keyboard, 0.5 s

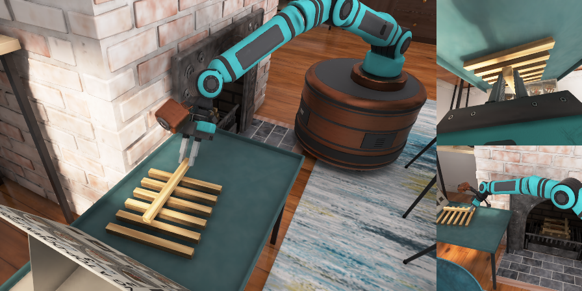R -72 568 676, -21 81 -55, 93 0 -36, 19. Base. Camera 1100, 2 60 80, 100 -3 0

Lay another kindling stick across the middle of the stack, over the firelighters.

> d55 r24 w99 i7 e16 l2 x9
